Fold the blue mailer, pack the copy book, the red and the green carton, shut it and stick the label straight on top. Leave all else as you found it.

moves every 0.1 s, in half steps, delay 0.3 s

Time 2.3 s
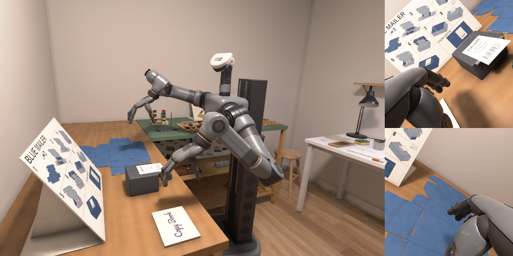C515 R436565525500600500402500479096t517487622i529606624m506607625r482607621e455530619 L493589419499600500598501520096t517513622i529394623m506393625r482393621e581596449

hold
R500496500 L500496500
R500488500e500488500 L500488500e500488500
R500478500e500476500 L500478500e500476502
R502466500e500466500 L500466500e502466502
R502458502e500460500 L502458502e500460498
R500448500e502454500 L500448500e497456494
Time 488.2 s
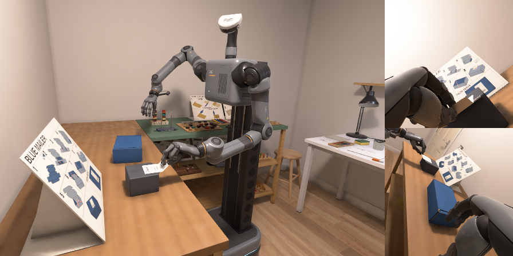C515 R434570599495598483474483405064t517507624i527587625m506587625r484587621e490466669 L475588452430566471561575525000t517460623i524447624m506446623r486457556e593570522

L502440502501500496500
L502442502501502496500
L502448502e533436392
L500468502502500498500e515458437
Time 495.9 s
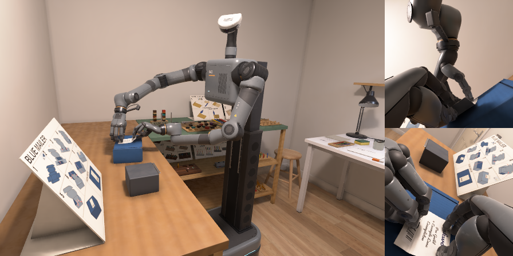C515 R408590525500600502502502400029t516524624i526569625m506570624r485570621e447516623 L425587531425561475558579520000t517460623i524448624m506447625r486457556e551567501

R499518504i500503501
R498520502
Rt501499500
Ri500504501m500500501
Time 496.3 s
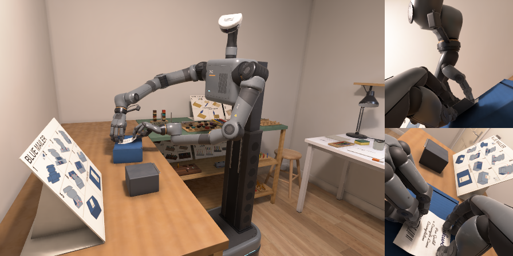C515 R408590525500600501502501400029t516524623i525568624m506570624r485570621e447517622 L425587531425561475558579519000t517460623i524448624m506447625r486457556e551567501

hold
Ri500505501
Ri501506501
R499522504 Lt501495498i500504498m500502499
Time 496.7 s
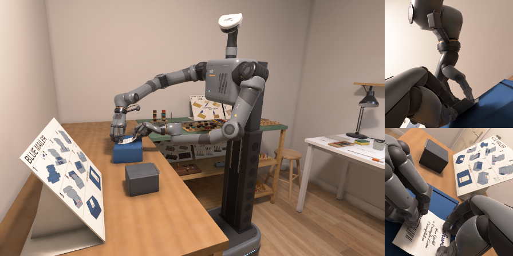C515 R408590525500600501502501400029t517523623i525568624m506570624r485570621e447517622 L425587531425561475558579519000t517460623i524448624m506447625r486457556e550567501

Ri501507502 Lt501500500i500501500m500501500
Rm500501501 Lt500501500i500499500m500499500
Ri501507502 Lt500501500i500498500m500498500
Lt500502500i500497500m500497500
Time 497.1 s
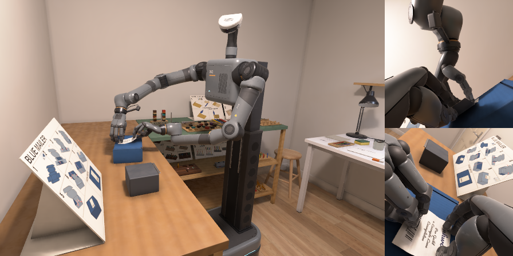C515 R408590525499600501502501400029t517523623i525568624m506570624r485570621e447517622 L425587531425561475558579519000t517461623i524448624m506447625r486457556e551567501

Rt500500501i501508502 Lt500503500i500497500m500496500
Lt500510500i501491501m500491500r500501504
Ri501509501 Lt500517500i501486501m500487500r500501505
Rm500501500 Lt500517499i501487500m500488500r500500506
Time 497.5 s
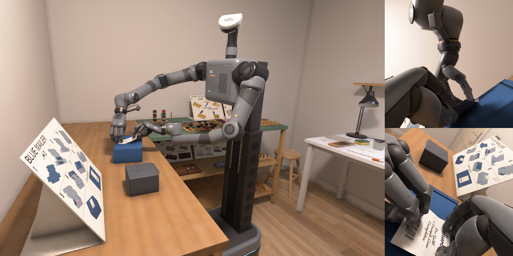C515 R408590525500600500502500400029t517523623i525568624m506570625r485570621e448517622 L425587532425561475558579519001t517463624i524446624m506444625r486457556e551567501

Ri501510501 Lt500514499m500493500r500501506
Lt500513499r500501505
R501522504 Lt500512500
Rt499499499 Lt499512500r500501502
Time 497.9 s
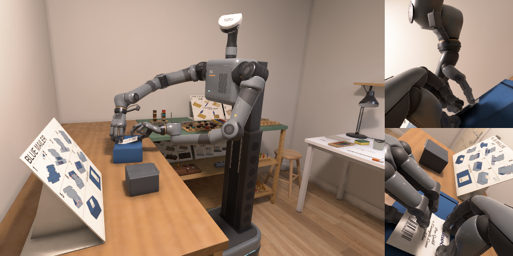C515 R408590525500600501502501400030t518524624i526570625m506570625r485570621e448517622 L425587531425561475558579520025t517474623i525432625m506431625r487458562e550567501

Lt499512501
Rt498499499
R500520502
Rt500500501 Lt499511502
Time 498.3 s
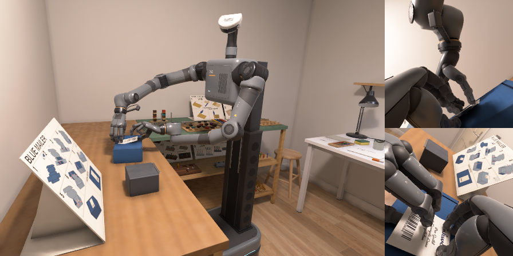C515 R408590525500600501502501400030t518524624i526570625m506570625r485570621e447517622 L425586531425561475557580520030t517476622i526430624m506430625r487460566e550567501

R500522502
Rt501500500
hold
hold
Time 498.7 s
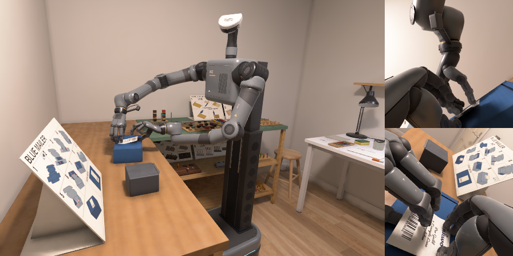C515 R408590525500600500502500400031t516523624i526570625m506570625r485570621e448517622 L425586532425561475557580519031t517478622i526430624m506430625r487460567e550567501

L508510501t499509502
L517508504
L521508503
Ri501507501 L521508503
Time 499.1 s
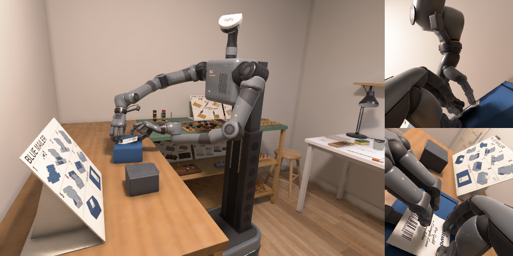C515 R408590525500600500502500400031t517523623i526570625m506570625r485570621e448517622 L425586532425561475557580519031t517478623i526430624m506430625r487460567e551567501

L521508503
L521506503
Ri501507502 L524506500
Rt500502500i500501501m500499500 L530502496t500503500
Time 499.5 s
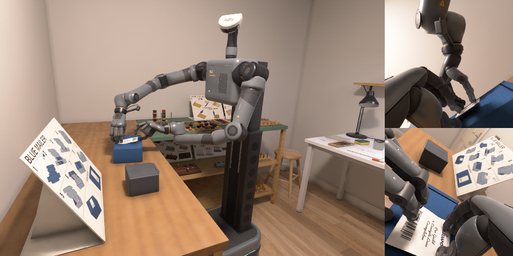C515 R408590525500600500502500400031t517523623i526570624m506570625r485570621e448517622 L430586533425561475557579520031t517477624i526430624m506430625r487460567e554568500

Rt500506499i500498500m500498500 L534492487t501493499
Rt500500501i500501500m500499500 L538486470500504500500t501491499
Ri500501500m500501500 L538482440500512500500
R501522506t500497501i500502501 L532478416500522500500
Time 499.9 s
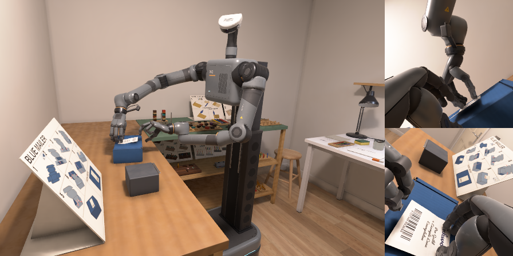C515 R408590525500600500502500400029t517524623i526569625m506570625r485570621e448517622 L437586533425561475558579520038t516485625i526430624m506430625r487460567e559569499

Rt500496501 L528476403500530500500e554450383
Rt500495501i500502501 L528474399500532500500e551430377
L526474399500532500500e546416386
Rt500495500i500504501 L523474406500530502500e536408398
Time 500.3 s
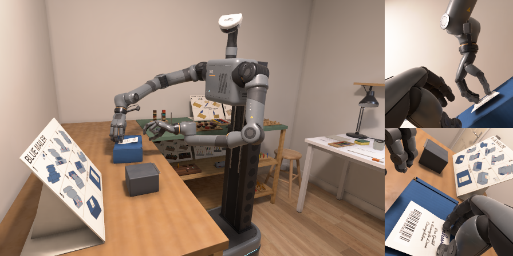C515 R408590525499600501502501400027t517526623i526569624m506570624r485570621e447517622 L445581520423561484560579513030t517477624i526430624m506430625r487460567e571567487

Rt500494500 L512484442500520500500
L500496476
Ri500505501
hold
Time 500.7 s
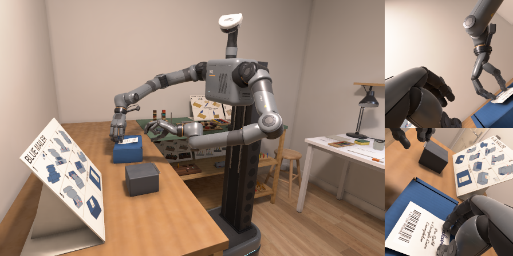C515 R408590525499600501502501400028t517525623i525568624m506570624r485570621e447517622 L451576500421561501561579499030t517477624i526430624m506430625r487460567e581550462

L498502498
R501524504
R498504500502500500500t500499500i500504501
R501504504
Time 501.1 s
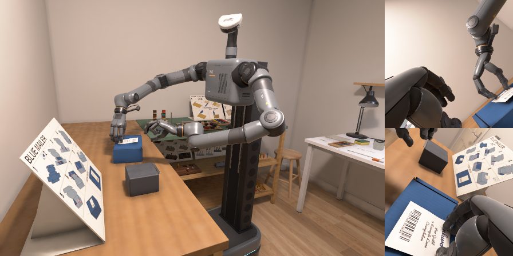C515 R408590525500600500502500400032t517522623i526569624m506570624r485570621e448517622 L451576499421561502561579498030t517477624i526430624m506430625r487460567e581546459

R509502505504500499500t500502500i500504501
R524496509
R536494509502502500500i500501500
R538494509t500501500i500499500
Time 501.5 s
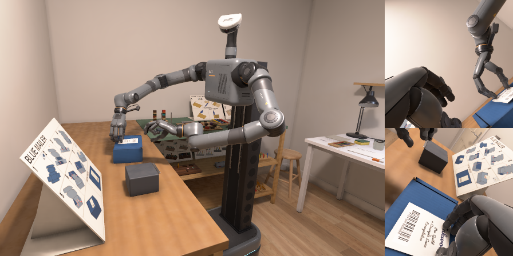C515 R407590525500600501501501400034t517521623i526572625m506570624r485570621e448517623 L451576499421561502561579498030t517477624i526430624m506430625r487460567e581546459

R529502506t500501500i500497499
R514512502
R502514502i500498499
Ri500499500
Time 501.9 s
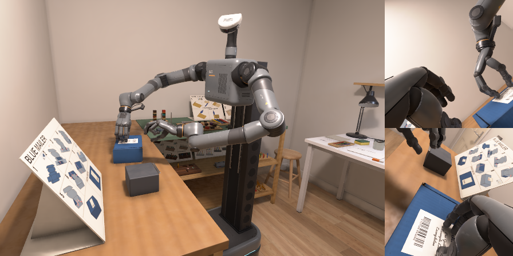C515 R414589527500600502500502400033t517523623i526573625m506570624r485570621e448515627 L451576499421561502561579498030t517477624i526430624m506430625r487460567e581546459

hold
hold
R498508502i500499500
R500512502
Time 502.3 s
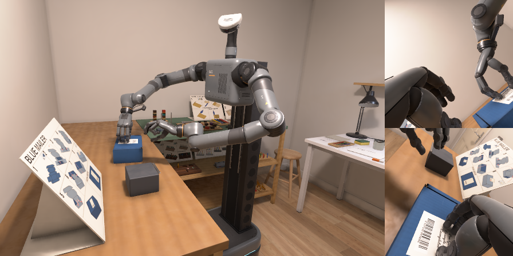C515 R415590527500600501501501400031t517523623i526570624m506570624r485570621e449516628 L451576499421561502561579498030t517477624i526430624m506430625r487460567e581546459

R500514502
R499516504
R499518504i500500501
hold
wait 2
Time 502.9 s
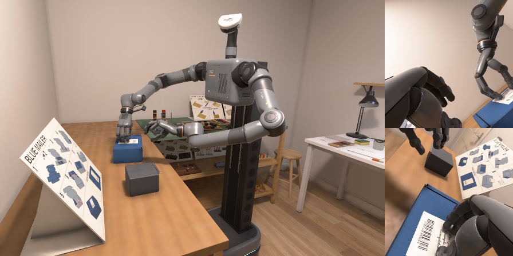C515 R416590527500600501500501400030t517523623i526569624m506570624r485570621e449516628 L451576499421561502561579498030t517477624i526430624m506430625r487460567e581546459

R498502502502500500500
R501500506i500502501
R515496508
R530490510502500502500i500501500
R538492509
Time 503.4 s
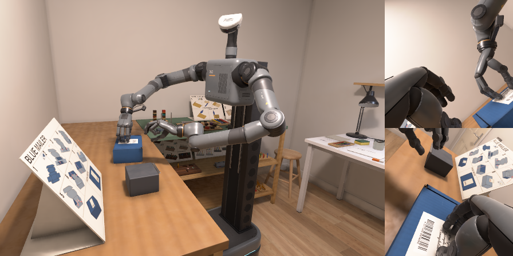C515 R416590527500600501500501400030t517523623i526569625m506570624r485570621e449516628 L451576499421561502561579498030t517477624i526430624m506430625r487460567e581546459

R536498509
R523508505
R506516501
R500512500
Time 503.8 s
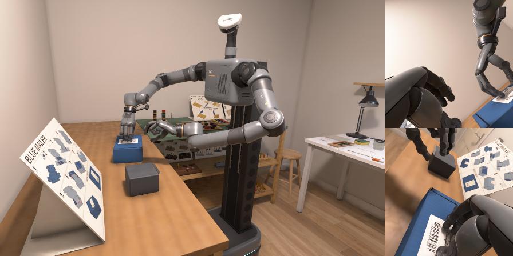C515 R420589528500600502500502400031t517523623i526570625m506570624r485570621e449515632 L451576499421561502561579498030t517477624i526430624m506430625r487460567e581546459

hold
Ri500501500
hold
hold
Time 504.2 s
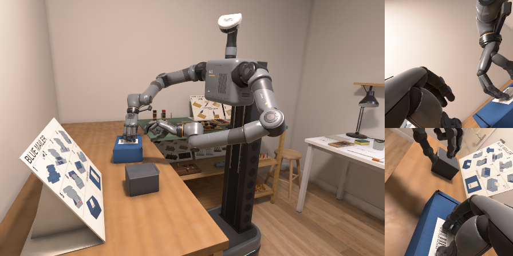C515 R423590529500600501500501400030t517523623i526570625m506570624r485570621e450516633 L451576499421561502561579498030t517477624i526430624m506430625r487460567e581546459

R500510502
R500514502
hold
R498516502
hold
R499518504i500502500
hold
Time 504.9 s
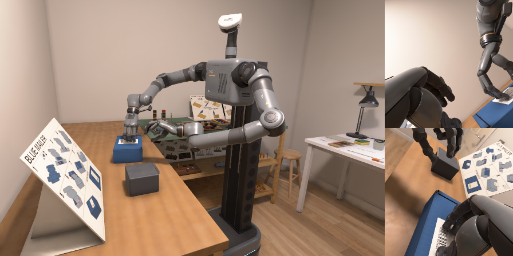C515 R423590529500600501500501400030t517523623i526569624m506570624r485570621e450516633 L451576499421561502561579498030t517477624i526430624m506430625r487460567e581546459

Ri500503501
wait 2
R498486502t500494501i501511501m500507501r499507500
R498468512502502500500t500488500i502516500m500512500r499510500
R490458542492510501500t500490500i501515500m500510500
R485462579486518502500t500495500i500503500m500504500
R481464602482522505500i500497500
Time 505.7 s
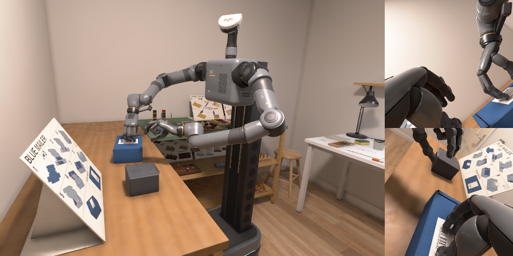C515 R424590529500600501500501400033t517522624i526572625m506572625r485571621e450516633 L451576499421561502561579498030t517477624i526430624m506430625r487460567e581546459

R479468608481524505500m500499500
R477472606480526503500
R477474602480526503500i500499500
R480476596480524503500
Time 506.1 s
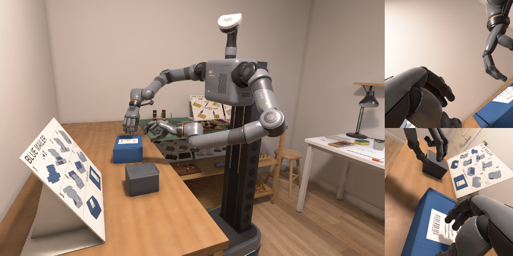C515 R420581543498600493489493401052t517513624i527583625m506581625r484580621e456508649 L451576499421561502561579498030t517477624i526430624m506430625r487460567e581546459

R483476591482522503500 L500500500
R488482567488516502500
R492494529
R497500505
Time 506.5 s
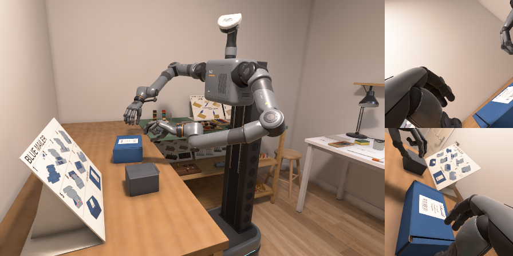C515 R416575564492597479471478407051t517513624i527580625m506580625r484580621e469494664 L451576499421561502561579498030t517477624i526430624m506430625r487460567e581546459

R498500498500500500500
hold
hold
hold
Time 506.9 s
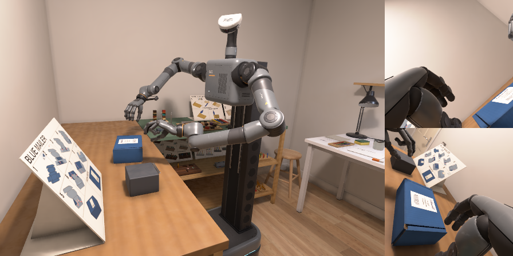C515 R414573573490596474465472410051t517513624i527580625m506580625r484580621e473487667 L451576499421561502561579498030t517477624i526430624m506430625r487460567e581546459

hold
hold
R500500498
R502500498
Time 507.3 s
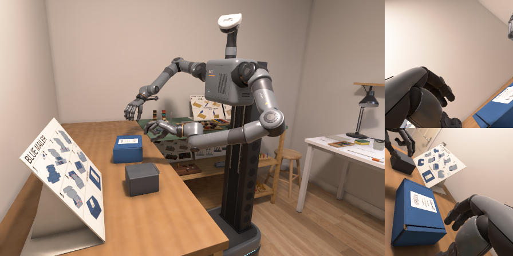C515 R414573573490596474465472411051t517513624i527580625m506580625r484580621e473487667 L451576499421561502561579498030t517477624i526430624m506430625r487460567e581546459

hold
hold
hold
hold
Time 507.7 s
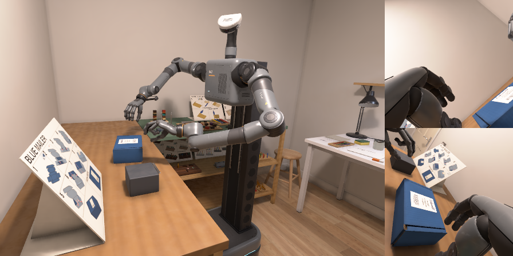C515 R414573573490596474465472411051t517513624i527580625m506580625r484580621e473487667 L451576499421561502561579498030t517477624i526430624m506430625r487460567e581546459

hold
hold
hold
hold
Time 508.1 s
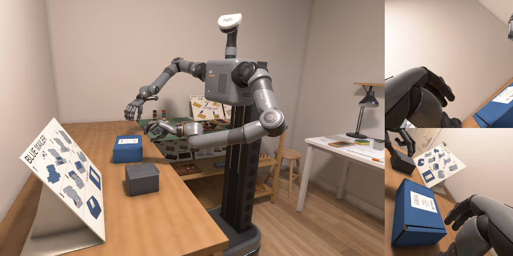C515 R414573573490596474465472411051t517513624i527580625m506580625r484580621e473487667 L451576499421561502561579498030t517477624i526430624m506430625r487460567e581546459

hold
hold
hold
R500500500
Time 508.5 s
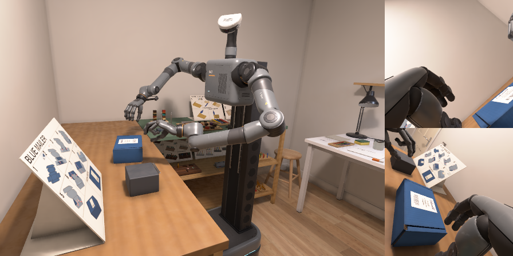C515 R414573573490596474465472411051t517513624i527580625m506580625r484580621e473487667 L451576499421561502561579498030t517477624i526430624m506430625r487460567e581546459

done
